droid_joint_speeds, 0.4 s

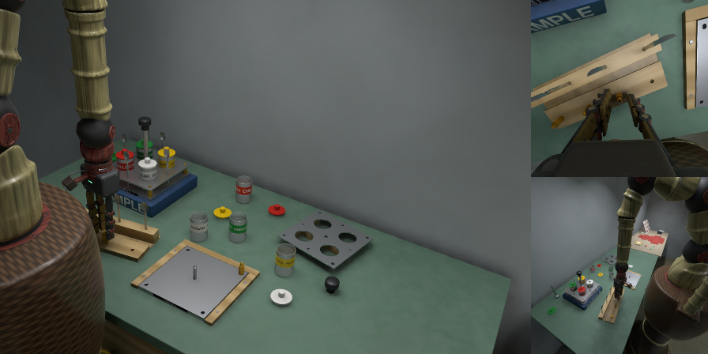R joints -26 22 47 110 -8 1 34, 354 158 57, 0 0 -100, 0 -100 0, 34. Torso joints 391. Base. Camera -297 -838 896, 69 52 -50, 64 -77 8

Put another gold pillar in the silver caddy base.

[0.00, 0.06, 0.07, -0.09, -0.01, -0.05, -0.01, 1.00, 0.000, 0.000, 0.000, 0.000]
